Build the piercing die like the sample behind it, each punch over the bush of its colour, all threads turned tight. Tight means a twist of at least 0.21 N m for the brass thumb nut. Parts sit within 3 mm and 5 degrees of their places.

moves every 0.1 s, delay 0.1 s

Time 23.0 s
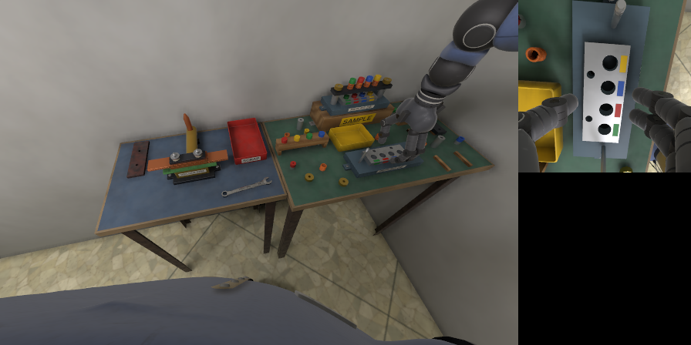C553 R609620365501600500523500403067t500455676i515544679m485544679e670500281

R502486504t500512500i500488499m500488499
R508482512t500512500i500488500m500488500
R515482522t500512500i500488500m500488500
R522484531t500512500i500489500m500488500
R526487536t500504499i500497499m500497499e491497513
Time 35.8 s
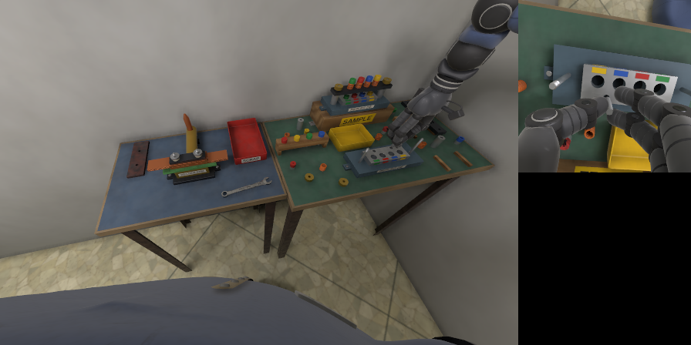C553 R618615370496600496404495471002t500494675i515521678m485514674e672503280

R498498498501514500500
R498498498501515500500
R499499498500513500500
R499499498500511500500
R498499499500508500500
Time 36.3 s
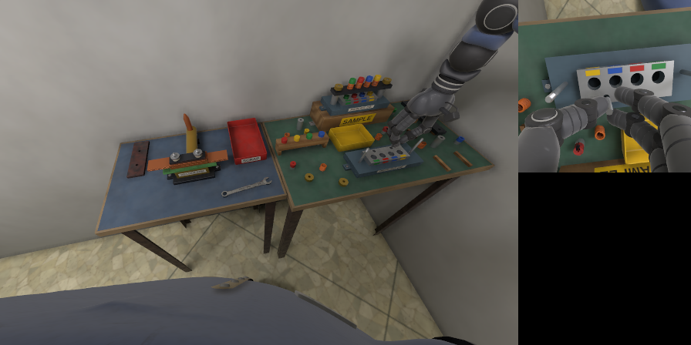C553 R618615370495600498400495495002t500494675i515521678m485514674e673504279

R499498499500505500500
R499498499500503500500
hold
hold
R498500500
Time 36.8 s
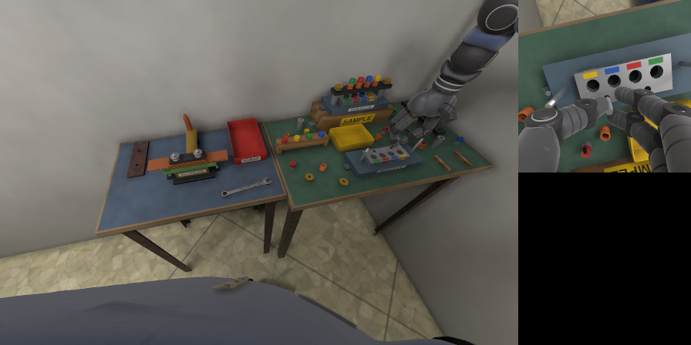C553 R618615370495600498400495505002t500494675i515521678m485514674e674505278

R498501500500500499500
R499502500
R499502499500501499500
R498503499500507500500e501502500
R498502498500514500500
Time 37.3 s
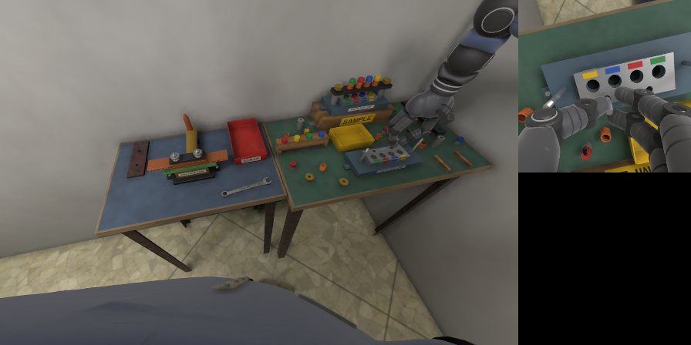C553 R618616370496600498400496506002t500494675i515521678m485514674e673506279

R498501498500518500500
R498501498501519500500
R498502499501518500500
R498502499500516500500
R498501499500510500500
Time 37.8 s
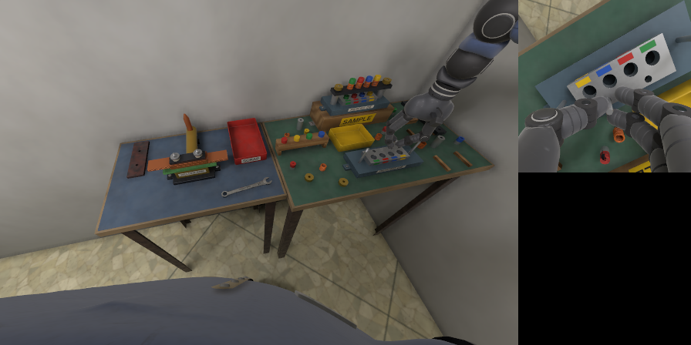C553 R617618370495600501407495537002t500494675i515521678m485514674e675508278

R498499499
hold
hold
R499501498e500501500
R499504498e500501500
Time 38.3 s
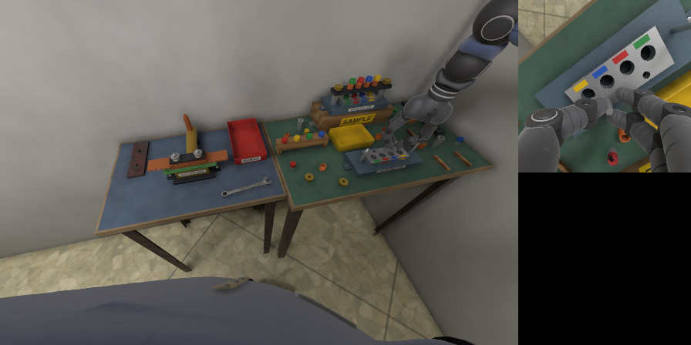C553 R617619369495600501411495545002t500494675i515521678m485514674e675509277

R499504498
R499503498
R499502499
R499500499
hold
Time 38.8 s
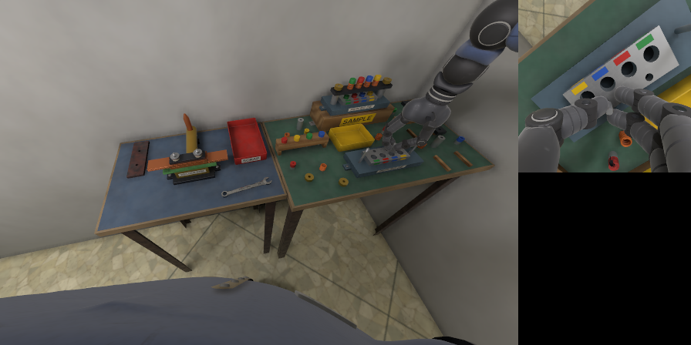C553 R617621369495600501411495545002t500494675i515521678m485514674e675510277

hold
Rt500499500m500486494
Rm500495498
Ri500501500m500501500
R499499499t500501499i500503500m500503500
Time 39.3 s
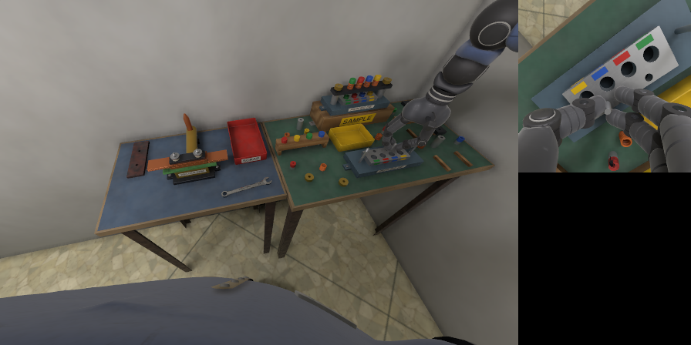C553 R617621369495600501411495545005t500490676i515521678m485513674e675510277

Rt500499499i500504500m500504500
R499498499t500497499i500505500m500504500
R498493500t500488501i500502500m500508502
R498487500500500499500t500488501i500499500m500509503
R497484500500500496500t500491502i500496500m500505503e491482505
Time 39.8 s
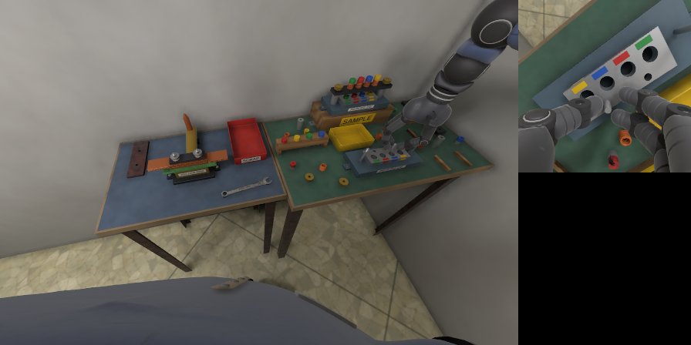C553 R617619369495600501411495545018t500483675i515526678m485521676e675509277

R495483502499500494500t500496501i500496500m500500502e484471511
R488486508m500496501e483479516
R483493512500500498500m500497500e486491518
R486500510
R490503507
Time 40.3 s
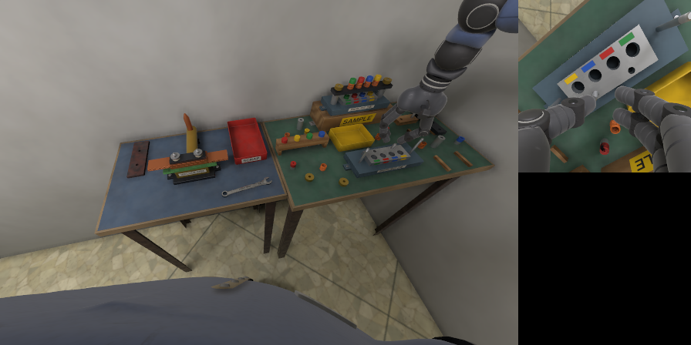C553 R612614373501600500410501544022t500477677i515522678m485522678e668499283

R494506502
R497507500
R499507499
R499508499
R500510498
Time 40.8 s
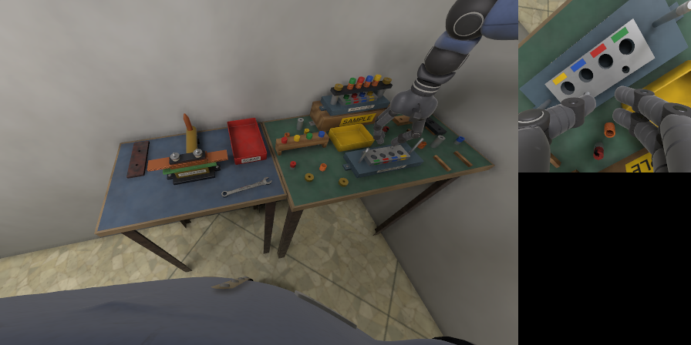C553 R611618374501600500410501545022t500477677i515522678m485522678e667501287

R500511498
R500511499t500498501
R499509499
R498500500t500495503
R498491500e502497495
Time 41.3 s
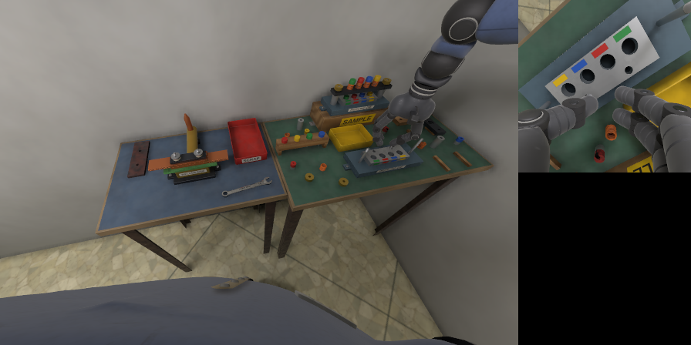C553 R611620374503600500411502545020t500480675i515522678m485522678e667502289

R498482499t500496503e501493493
R497477498t500499500e501492493
R497484499t500501499
R498494500
hold
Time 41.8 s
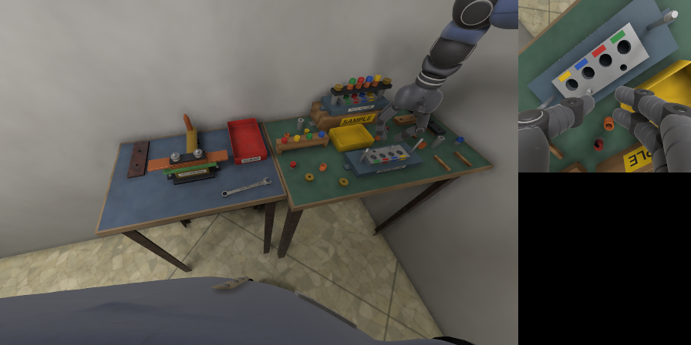C553 R610613374501600501410501545023t500476677i515522678m485522678e667498286

hold
R503495502
R508491507
R517492516
R526494524
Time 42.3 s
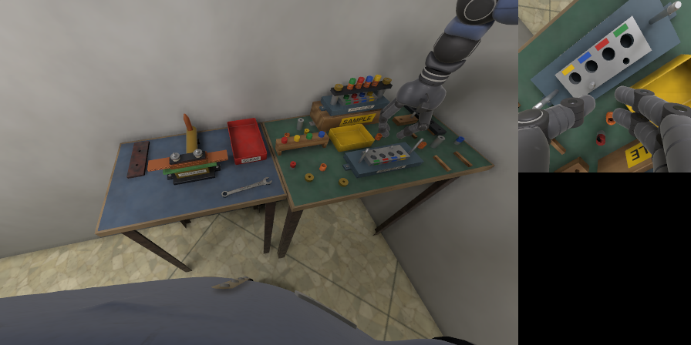C553 R613611377501600501410501544023t500477676i515522678m485522678e666498286

R533497530e495502509
R536499533e493502512
R537500533e492505515
R537501533e491507518
R538503534e490508520
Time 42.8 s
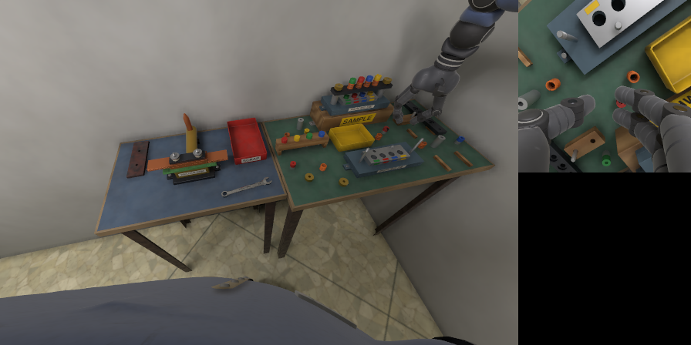C553 R633610394500600500410501544023t500477676i515522678m485522678e663498291

R538503534e488509523
R537505533e486512525
R536506533e484514527
R533509530e483516528
R528510526e484517526
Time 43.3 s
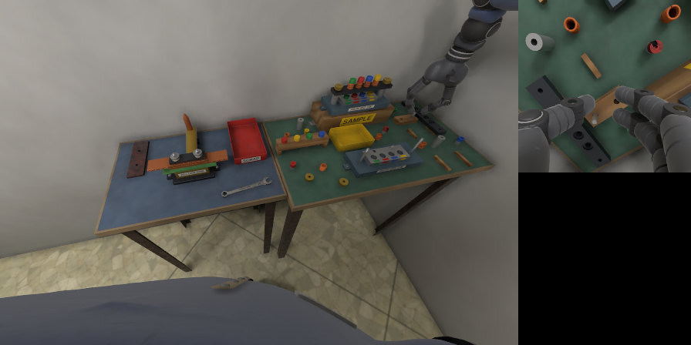C553 R654614413500600499410500545023t500477676i515522678m485522678e656503304

R517511517e489516519
R508510508e495513511
R502506501e499509505
Re499505503
hold
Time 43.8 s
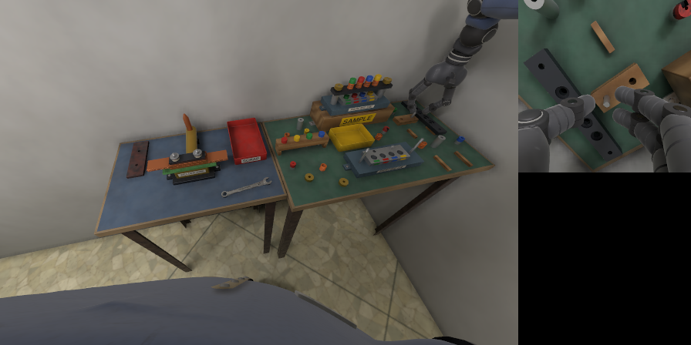C554 R661620419501600500411501545023t500477676i515522678m485522678e651508311

hold
R498504500
R498510500
R499513500
R499511499
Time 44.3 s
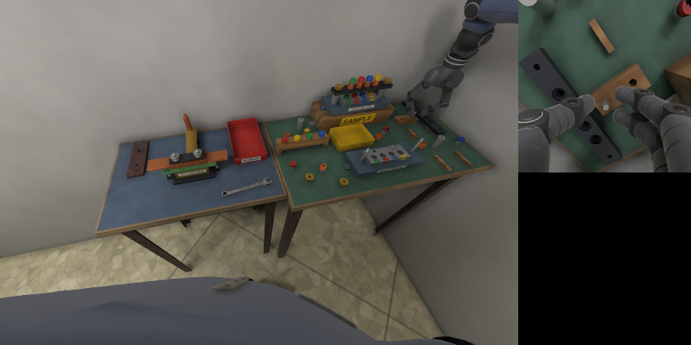C554 R661623419501600500411501545023t500477676i515522678m485522678e651510311

R499507499
R499503499
hold
hold
hold
Rt500515498m500483493
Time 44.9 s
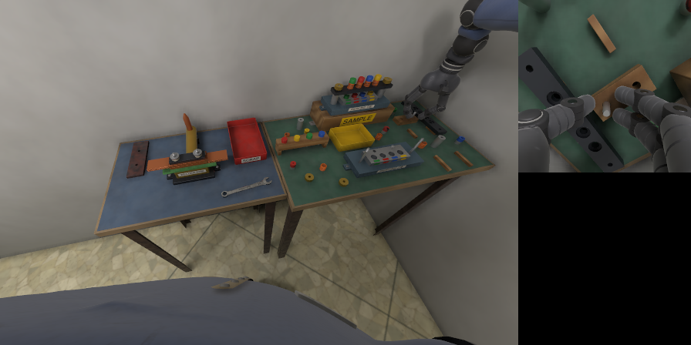C554 R661627419501600500411501545023t500477676i515522678m485522678e652512312

hold
Rt500513498m500484493
Rt500508498m500485492
Rt500512497m500484492
Rt500516495
